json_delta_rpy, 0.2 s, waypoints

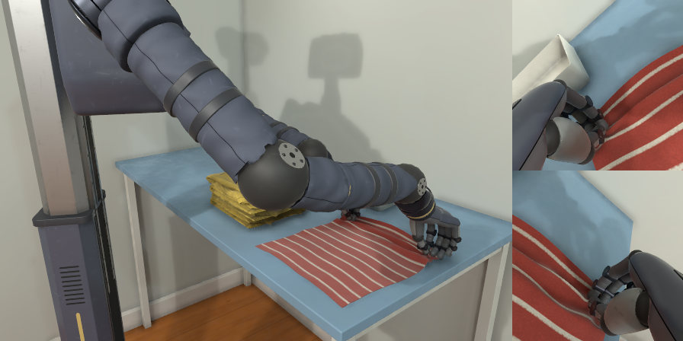R 634 -160 13, 9 4 -100, 89 44 10, 0, tips 17 48 120, 21 57 124, 4 56 123, -12 56 122, -28 58 109. L 535 33 13, 8 4 -100, -89 -44 -8, 0, tips 16 -50 119, 21 -57 124, 4 -56 124, -13 -55 121, -28 -57 109. Base. Camera 173 -854 442, 13 94 -30, 99 -15 -2

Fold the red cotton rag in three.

{"right": {"position": {"x": -3.4, "y": -3.2, "z": -6.1}, "rotation": {"roll": -0.3, "pitch": 0.6, "yaw": -0.1}, "thumb": {"thumb_x": 1.2, "thumb_y": 14.9, "thumb_z": -7.1}, "index": {"index_x": -0.6, "index_y": -14.0, "index_z": -5.1}, "middle": {"middle_x": 0.0, "middle_y": -4.8, "middle_z": -2.1}, "ring": {"ring_x": 0.0, "ring_y": -1.9, "ring_z": 0.0}, "little": {"little_x": 0.1, "little_y": -1.4, "little_z": 0.0}}, "left": {"position": {"x": -2.9, "y": -0.3, "z": -5.1}, "rotation": {"roll": -0.2, "pitch": 0.2, "yaw": 0.0}, "thumb": {"thumb_x": 2.1, "thumb_y": -12.8, "thumb_z": -6.0}, "index": {"index_x": -1.0, "index_y": 13.5, "index_z": -5.0}, "middle": {"middle_x": 1.0, "middle_y": 4.2, "middle_z": -1.6}, "ring": {"ring_x": 0.0, "ring_y": 1.7, "ring_z": 0.0}, "little": {"little_x": 0.1, "little_y": 1.0, "little_z": 0.0}}}
